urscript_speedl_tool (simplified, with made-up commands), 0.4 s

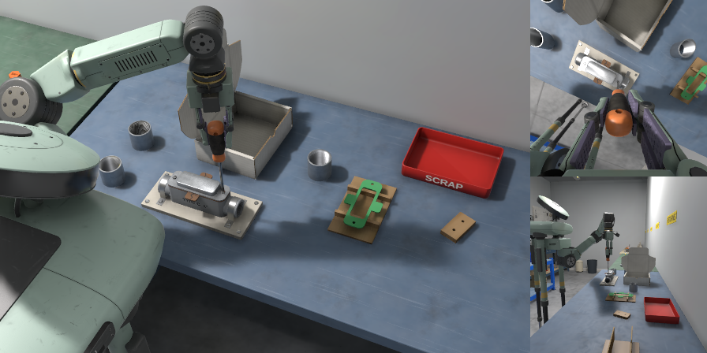R -144 1009 1076, 0 100 0, 100 0 6, 31. Base. Camera 1249, -3 72 69, 100 5 0

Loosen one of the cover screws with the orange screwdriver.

speedl(in_tool([0.005, 0.003, 0.000, -0.02, 0.01, -2.09]), a=5)
rq_move(255)
set_base([0.000, 0.000, 0.000])
